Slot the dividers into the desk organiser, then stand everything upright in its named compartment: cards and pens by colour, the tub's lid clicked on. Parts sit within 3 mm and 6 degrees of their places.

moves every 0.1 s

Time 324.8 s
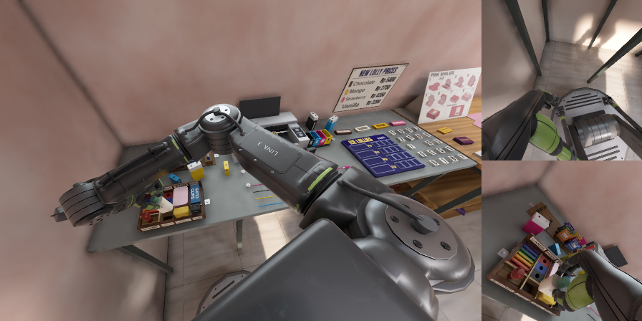C549 R433619311524597505483499599020t515529624i524564625m506565625r490543556l478542551e491556320 L448697221567574496553448433096t515512623i521394624m504394625r487393622l472396602e465613150 E467548

R484517492500495500500e491529488
R494515497500498500500e497523493
R500508500
hold
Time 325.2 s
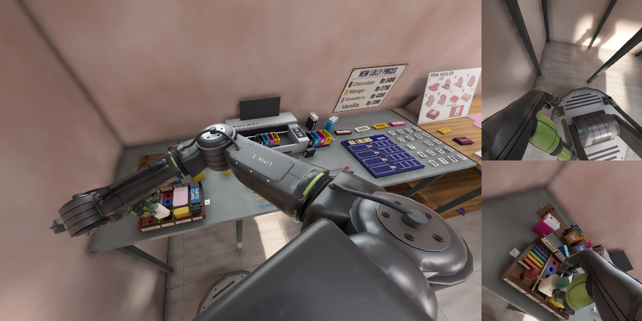C549 R428626308525597506479500598020t515529624i524564625m506565625r490543556l478542551e489566316 L448698221567574496553448433096t515512623i521394624m504394625r487393622l472396602e465613150 E467548

R501499500500500501500
hold
R502501500500500500500
R504504500501501498500
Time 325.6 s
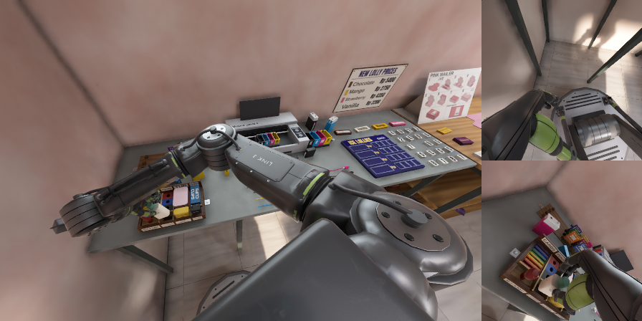C549 R429627308525597506479499598020t515529624i524564625m506565625r490543556l478542551e489566316 L448698221567574496553448433096t515512623i521394624m504394625r487393622l472396602e465613150 E467548

R505507501501502498500e498511496
R503507500e502514498
R501506501e501511498
R500505500500500500500
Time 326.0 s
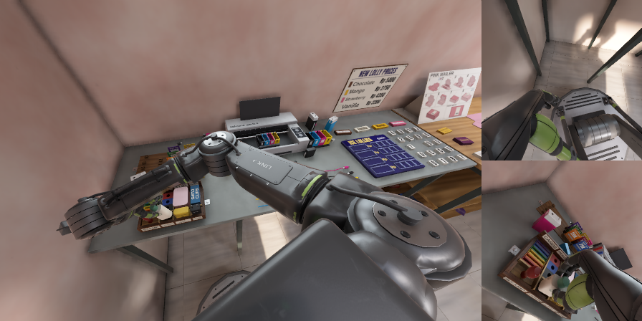C549 R429629309527596506480499598020t515529624i524564625m506565625r490543556l478542551e489571315 L448698221567574496553448433096t515512623i521394624m504394625r487393622l472396602e465613150 E467548

R500504500
R498503501
R497502502
R499502501500500501500
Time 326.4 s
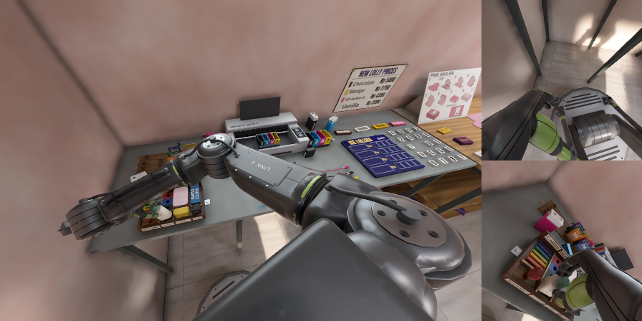C549 R428631309527596506480499598020t515529624i524564625m506565625r490543556l478542551e488571314 L448698221567574496553448433096t515512623i521394624m504394625r487393622l472396602e465613150 E467548

R503503501499500504500
R508505502498500509500
R511506503497500514500
R513506503496500516500e527503522
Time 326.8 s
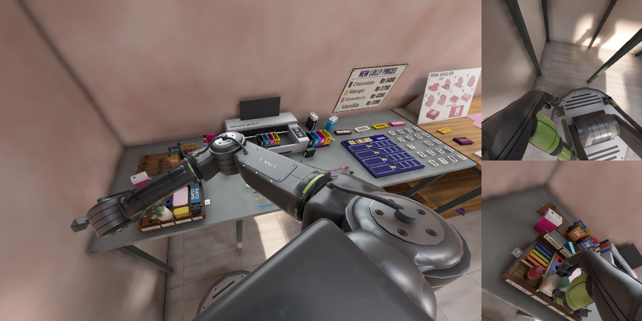C549 R431634309512599503480499598020t515529624i524564625m506565625r490543556l478542551e494574319 L448698221567574496553448433096t515512623i521394624m504394625r487393622l472396602e465613150 E467548

R512508501496500514500e523502517
R507510500498501508500
R502510499
R500505500
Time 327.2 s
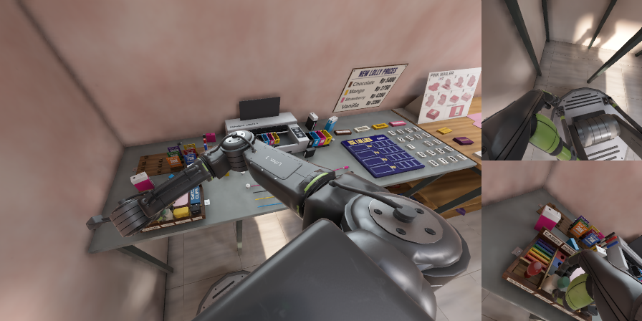C549 R432638309502600501481500598020t515529624i524564625m506565625r490543556l478542551e500576323 L448698221567574496553448433096t515512623i521394624m504394625r487393622l472396602e464613150 E467548

hold
hold
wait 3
R502499500
R503499500
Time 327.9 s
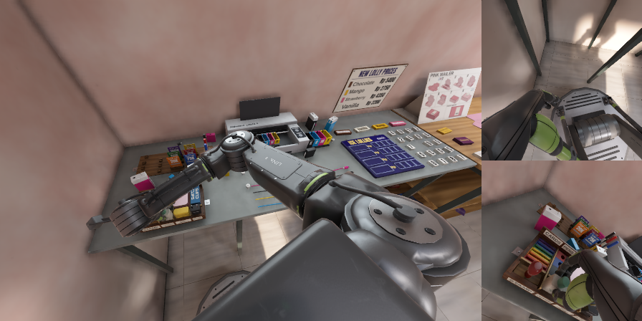C549 R432639309502600501481500598020t515529624i524564625m506565625r490543556l478542551e501576323 L448698221567574496553448433096t515512623i521394624m504394625r487393622l472396602e465613150 E467548

hold
hold
hold
R501500501t501511497i499494499m500495498
Rt500502500i500499500m500499500
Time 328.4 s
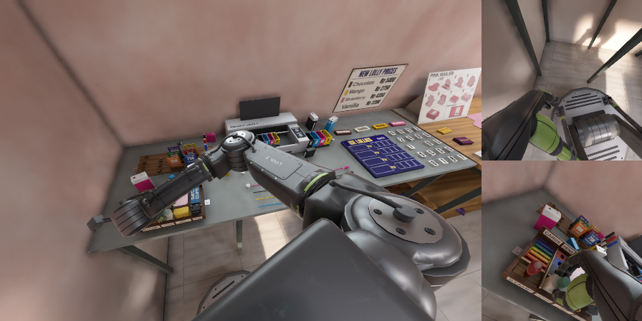C549 R433639309502600501481500598020t515529624i524564625m506565625r490543556l478542551e501576323 L448698221567574496553448433096t515512623i521394624m504394625r487393622l472396602e465613150 E467548

R501500500t500498500i500502500m500502500
R501498500t500496500i500504500m500504500
R501491500m500504500
R501482500t500497500i500503500m500502500r500500501
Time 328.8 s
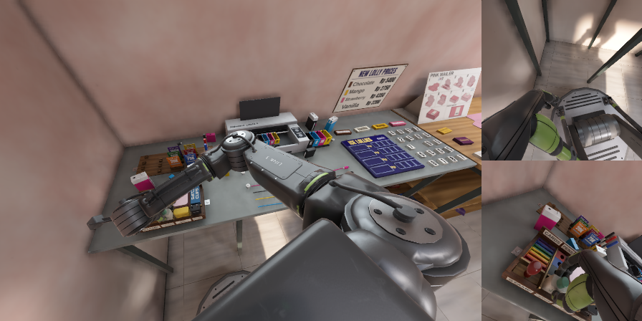C549 R433639310502600501481500598026t515526624i524567625m506568625r490543556l478542551e501576324 L448698221567574496553448433096t515512623i521394624m504394625r487393622l472396602e465613150 E467548

R502472500m500501500r500499502l500500503
R502466501r500498506l500499503
R501469501r500499504l501498506e500482505
R501477500l500499503
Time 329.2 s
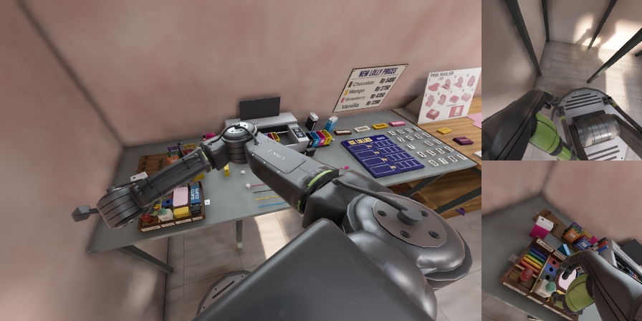C549 R433625310502600501481500598030t515524624i524569625m506569625r490541561l478540555e501570325 L448698221567574496553448433096t515512623i521394624m504394625r487393622l472396602e465613150 E467548

R501488500r500498503l500500503
R501496500r500498504l500500502
hold
Rr500500502
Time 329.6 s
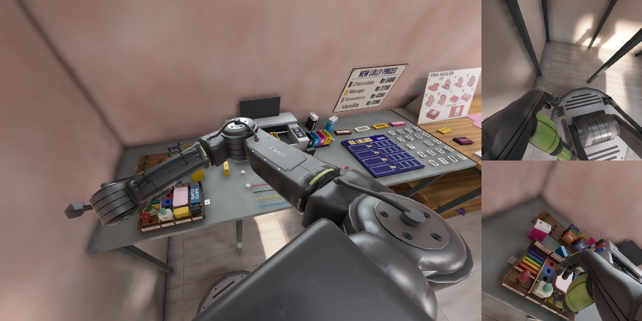C549 R433622310502600501481500598030t515524624i524569625m506569625r490539565l478540558e501568326 L448698221567574496553448433096t515512623i521394624m504394625r487393622l472396602e465613150 E467548

Rr500501501l501500501 B500500501
R501499500500499500500r500501501 B500500509
Rl500499501 B499499525
Rl500499501 B499499542
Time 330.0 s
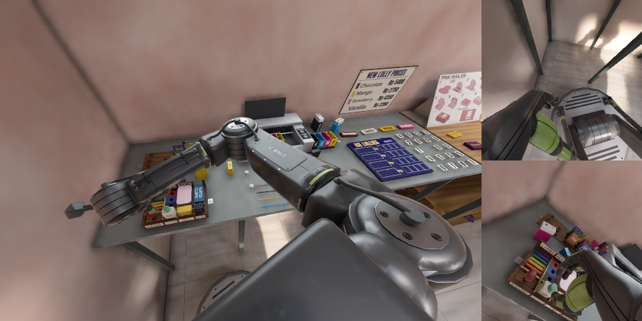C549 R433622309502600500480500598030t515524624i524569625m506569625r490540566l479539559e503568326 L448698221567574496553448433096t515512623i521394624m504394625r487393622l472396602e464613151 E467548

B499499556
B499499564
B499498567
B499498564
